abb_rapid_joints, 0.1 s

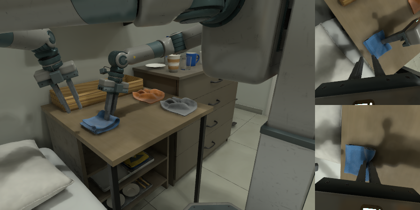R joints 71 3 -95 86 -107 66 -96, 540 177 787, 0 30 -95, 1 -95 -30, 11. L joints 81 63 -94 110 93 -69 20, 540 321 877, 0 -26 -97, -41 -88 24, 32. Torso joints 715. Base. Camera -176 597 1160, 65 -67 -37, -72 -70 -1
T_ROB_R: MoveAbsJ [70.7,3.3,-94.5,85.9,-107.2,65.9,-96.4], vmax, fine, tool0;
T_ROB_R: g_MoveTo 10.6;
T_ROB_L: MoveAbsJ [80.9,63.3,-93.9,110.0,92.5,-69.2,20.1], vmax, fine, tool0;
T_ROB_L: g_MoveTo 32.3;
Set_torso [714.6];
Set_base [0.0,0.0,0.0];

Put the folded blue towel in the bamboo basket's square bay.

T_ROB_R: MoveAbsJ [72.1,6.1,-92.4,90.0,-106.1,65.6,-95.6], vmax, fine, tool0;
T_ROB_R: g_MoveTo 7.6;
T_ROB_L: MoveAbsJ [80.9,63.3,-93.9,110.0,92.5,-69.3,20.2], vmax, fine, tool0;
Set_base [0.0,-0.2,0.0];
